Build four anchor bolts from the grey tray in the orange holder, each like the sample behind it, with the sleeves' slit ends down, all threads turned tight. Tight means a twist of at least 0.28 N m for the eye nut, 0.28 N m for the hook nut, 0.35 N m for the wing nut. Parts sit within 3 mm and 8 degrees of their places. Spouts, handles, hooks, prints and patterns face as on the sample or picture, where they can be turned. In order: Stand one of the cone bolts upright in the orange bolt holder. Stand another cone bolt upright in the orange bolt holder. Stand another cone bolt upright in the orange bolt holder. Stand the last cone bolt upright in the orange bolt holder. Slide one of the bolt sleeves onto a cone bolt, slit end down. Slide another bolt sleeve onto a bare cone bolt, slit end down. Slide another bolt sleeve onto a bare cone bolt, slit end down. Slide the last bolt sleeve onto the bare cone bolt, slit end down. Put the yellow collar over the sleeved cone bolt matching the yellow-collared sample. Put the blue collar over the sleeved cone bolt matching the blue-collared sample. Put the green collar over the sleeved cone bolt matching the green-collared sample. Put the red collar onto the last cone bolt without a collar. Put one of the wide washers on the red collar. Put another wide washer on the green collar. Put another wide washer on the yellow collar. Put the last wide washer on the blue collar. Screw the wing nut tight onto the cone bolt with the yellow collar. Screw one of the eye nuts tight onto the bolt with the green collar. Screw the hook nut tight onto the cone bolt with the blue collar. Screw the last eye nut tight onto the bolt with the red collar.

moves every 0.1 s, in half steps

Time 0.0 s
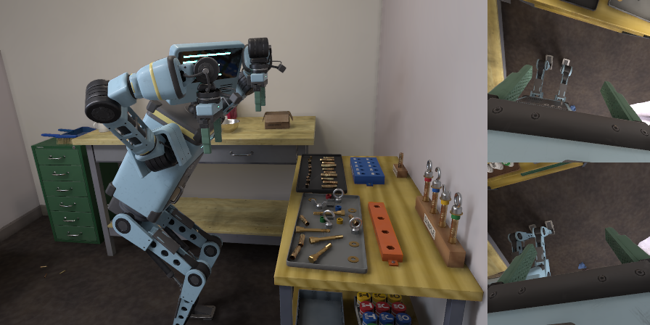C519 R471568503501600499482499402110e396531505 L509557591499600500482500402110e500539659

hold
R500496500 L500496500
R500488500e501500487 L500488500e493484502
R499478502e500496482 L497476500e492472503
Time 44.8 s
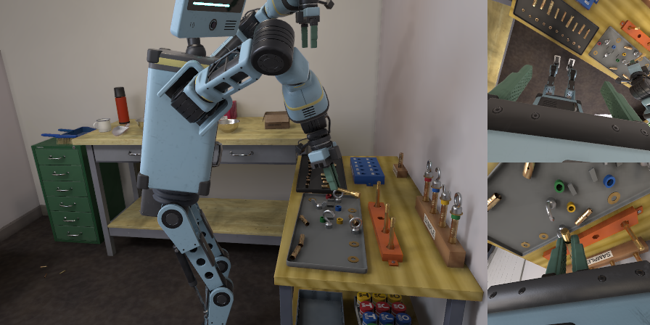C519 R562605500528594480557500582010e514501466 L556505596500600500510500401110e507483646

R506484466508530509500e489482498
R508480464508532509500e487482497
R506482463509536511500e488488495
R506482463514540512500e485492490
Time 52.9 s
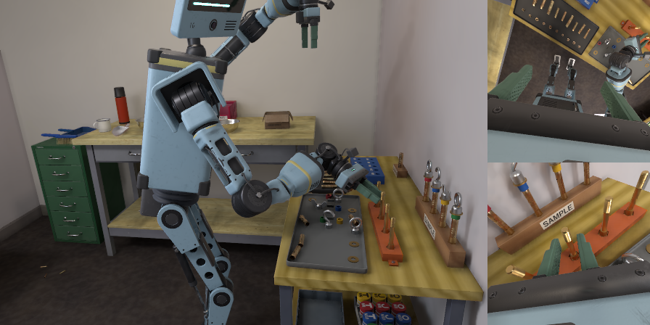C519 R594615499565547440433499426027e497605488 L556505596500600500510500401110e507483646

R456480517521506513500
R441490512537510522500
R435500504550512528500e491508508
R435506498557514532500e494508510
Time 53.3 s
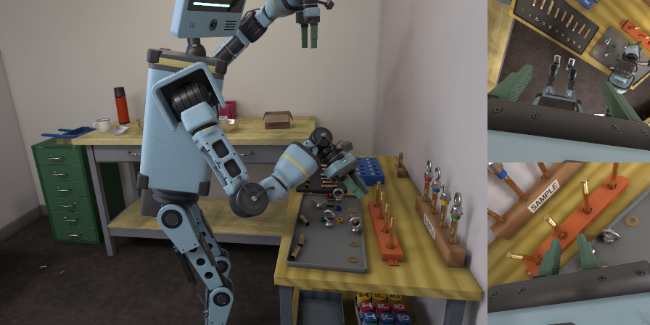C519 R581613501551572454427509432027e494607490 L556505596500600500510500401110e507483646

R438506498554516532500e497508516
R443506501550514531500e500500503
R455502503544510526500e506470442
R462502501535510520500e507452405
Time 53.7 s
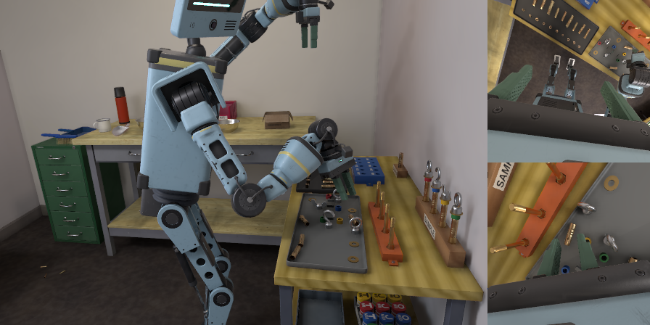C519 R571614502532593479419515443027e494605487 L556505596500600500510500401110e507483646

R464502498529510518500e501460423
R467502501528508517500e494478455
R466500502529508518500e489484464
R452500503540510524500e481486462
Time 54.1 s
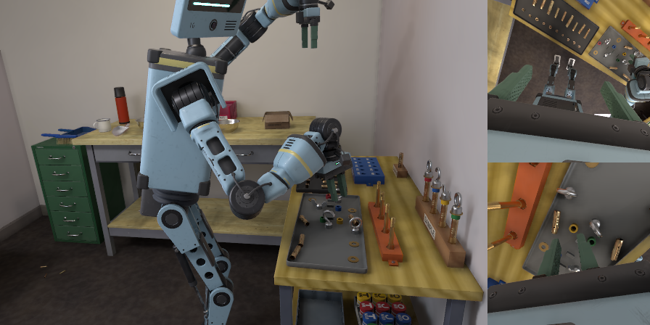C519 R563614502518598499413515452027e493599474 L556505596500600500510500401110e507483646

R441498501553514531500e469484454
R436496503559514533500e458480447
R435492504560516534500e450478445
R435494504560516534500e441476446
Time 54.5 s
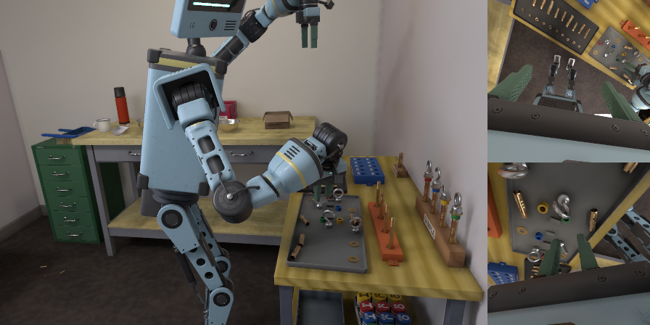C519 R549613502497592539406510468027e485595463 L556505596500600500510500401110e507483646

R438502504559514533500e434478450
R446522503551512529500e437482460
R458540503543510524500e447490475
R475546502525506514500e467502492
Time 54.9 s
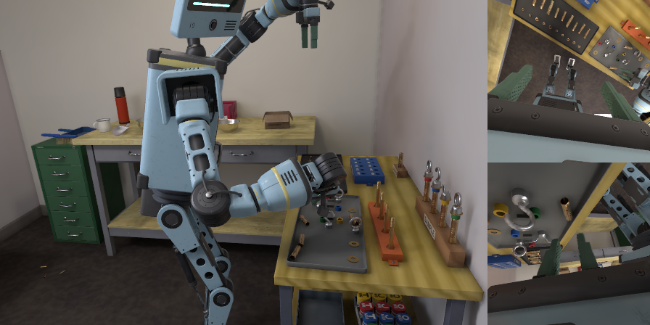C519 R539619503485571569402500479027e472592455 L556505596500600500510500401110e507483646

R492542501
R499526502502500501500
hold
hold
R500502500
